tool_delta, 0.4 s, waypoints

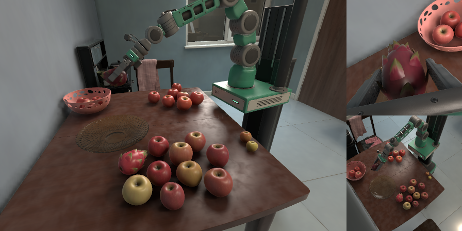R -274 212 802, -72 66 -22, -9 23 97, 82. Camera 440, -1 46 89, 100 2 0

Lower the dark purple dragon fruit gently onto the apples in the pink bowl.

R592606581487505514498
